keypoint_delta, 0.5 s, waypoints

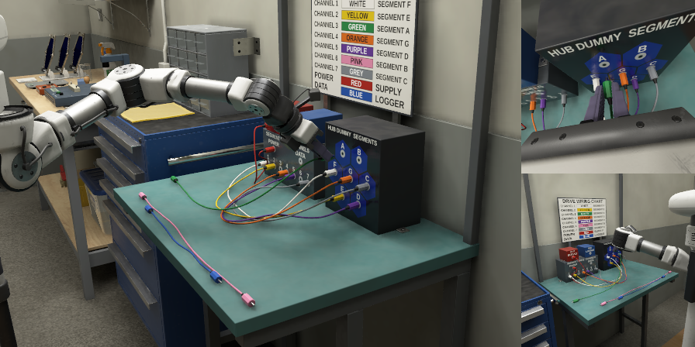R 136 392 1310, 63 70 34, 47 0 -88, 14. Base. Camera 563, -1 32 95, 100 4 0

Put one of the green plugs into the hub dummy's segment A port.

R508500503506500490493500515 B500500500
